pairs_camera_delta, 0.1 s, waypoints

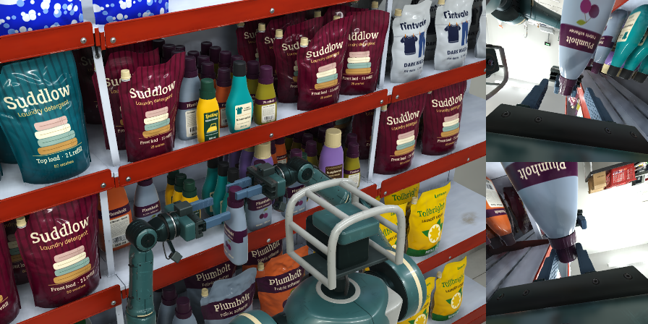R -20 75 1656, -83 26 -50, 56 39 -73, 32. L -65 118 1640, 83 -26 50, -56 -39 73, 69. Base. Camera 2121, 0 -88 -47

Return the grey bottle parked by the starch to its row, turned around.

R: position x=+0 y=+0 z=+0 rotation rx=-0.1 ry=+0.3 rz=+0.1 grip=-32 | L: position x=+5 y=-2 z=+4 rotation rx=-0.1 ry=-0.8 rz=-0.4 | base forward=+0 left=+0 turn_left=+0.0
